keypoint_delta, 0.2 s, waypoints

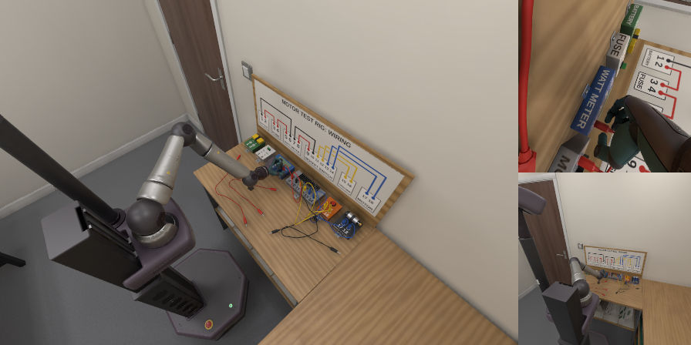R 67 988 753, 91 41 7, -10 5 99, 10, tips 18 29 106, 18 64 107, 7 43 74, -10 41 64, -22 39 59. Base. Camera 1862, -6 80 60, 100 7 0

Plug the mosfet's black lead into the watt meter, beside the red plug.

R475480479491520498489520506t501500499i500500500m500500500r500500502l501500501 B500500500
